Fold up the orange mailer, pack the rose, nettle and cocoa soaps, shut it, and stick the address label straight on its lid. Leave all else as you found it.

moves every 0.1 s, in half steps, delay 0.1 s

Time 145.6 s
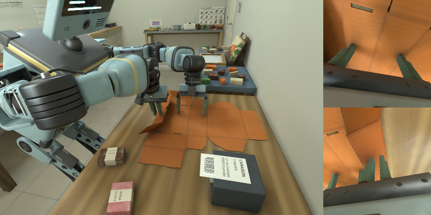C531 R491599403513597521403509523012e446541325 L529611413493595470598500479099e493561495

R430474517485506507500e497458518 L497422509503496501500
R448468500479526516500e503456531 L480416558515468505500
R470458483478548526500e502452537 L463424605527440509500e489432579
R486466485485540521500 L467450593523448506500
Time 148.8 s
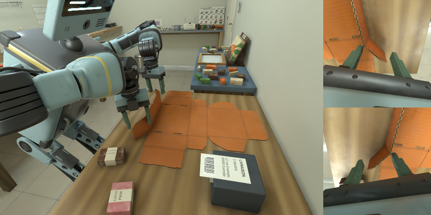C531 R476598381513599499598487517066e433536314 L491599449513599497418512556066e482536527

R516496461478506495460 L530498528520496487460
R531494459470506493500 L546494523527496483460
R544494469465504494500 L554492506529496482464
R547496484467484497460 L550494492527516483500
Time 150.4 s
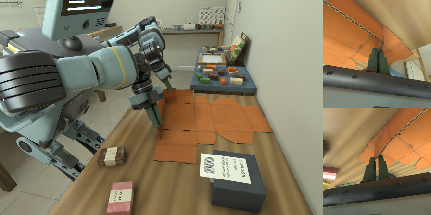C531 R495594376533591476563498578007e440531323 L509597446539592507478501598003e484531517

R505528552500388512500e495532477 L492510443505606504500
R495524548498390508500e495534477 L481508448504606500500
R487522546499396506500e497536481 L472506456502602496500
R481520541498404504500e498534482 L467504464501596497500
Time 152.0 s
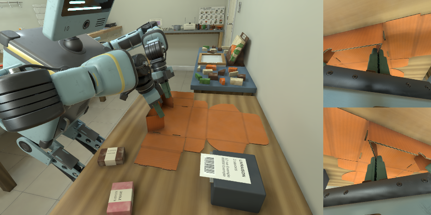C531 R497594390536593508477500597002e439536319 L506598433527594480560499580002e485536520

R495516477502550506500e505494508 L513500525500452500500
R495514489502524506500e505504504 L506500513500478500500
R497514495500510504500e503504501 L503500505
L502498503501500497500
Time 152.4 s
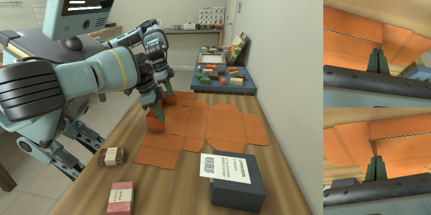C531 R497595384534594495517499598001e440534321 L509598438530595492523500597002e485534518

hold
R496512500501502502520 L503498501501502497520
R488508496501512502500 L506496498
R478500492502522503500 L509488496499504498500
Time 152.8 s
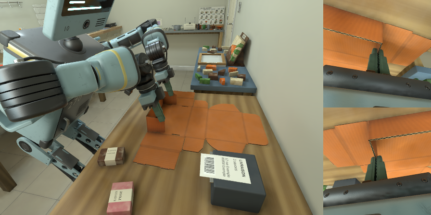C531 R497595384533594495519498598002e440534321 L509598438530595493523500597006e485534517

R483470492504520509500 L508468497503500508500
R494448494506514520500 L506450501506496520500
R525460484508504528500 L531460499507500529500
R557484470512494533500 L563484495509506532500
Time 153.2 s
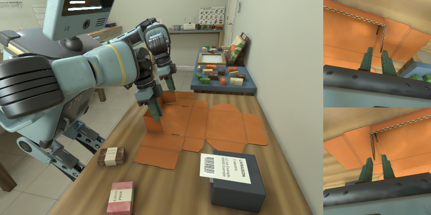C531 R494590382525597493532498595021e439531321 L511592438524597495522500598022e485532516

R574510452511490531500e534530523 L587510499509508532500
R579534435507494522500e534534523 L601536509505506523500
R577552424508496512500e526548512 L606552520500506514500
R568560428514488503500e515554497 L596560524489512509500
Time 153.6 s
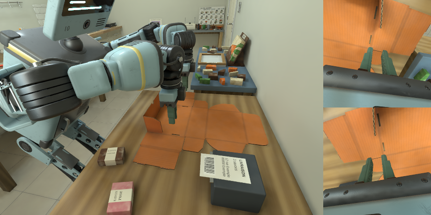C531 R509591373503600501528498596021e445537326 L528593438502600499527500596022e489538506

R553552442517484496500 L574552519484516505500
R528528470510490494500 L540528510488510500500
L511508502
R500498500
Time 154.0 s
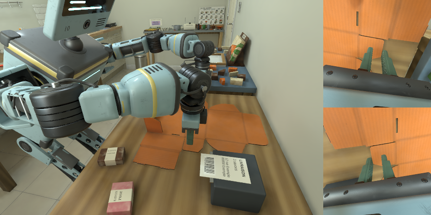C531 R520601361502599511520489597021e448547325 L543603442495600491535510593022e491548502

hold
R500510500500500500523 L502510499502500499523
R501530502 L502532496
R500544504 L501546494
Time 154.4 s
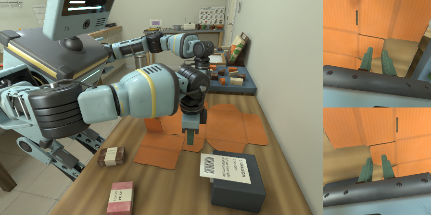C531 R520601361503599511520489597024e447547325 L543603443496600491535509593023e491548502

R502542503 L500542496
R503530505 L500528496499500498500e502506499
R502516506 L498516494
R501508509 L496510491
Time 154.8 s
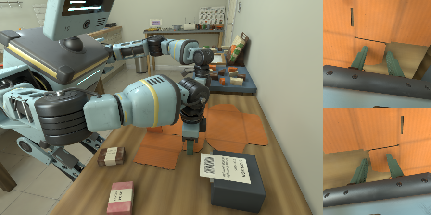C531 R520610362503599511520489597045e448551325 L543611442497600492535509593045e492552501

R504508514 L496510486
R504508517 L495508484
R504506514 L495506484
R502502511504500495500 L497504488493500497500
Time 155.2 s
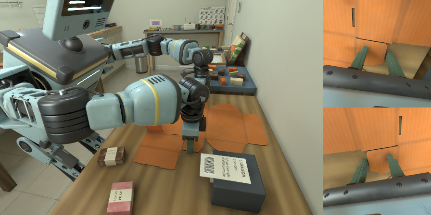C531 R521610363503599510520490597045e449551326 L543611441498600493535507593046e492551500

R503496508507502481500e476492470 L499498491482498488500
R503492508508504469500e460488452 L499494491474498478500
R504488509507506462500 L498490489474494474500
R502486511505512463500 L498488489476488470500
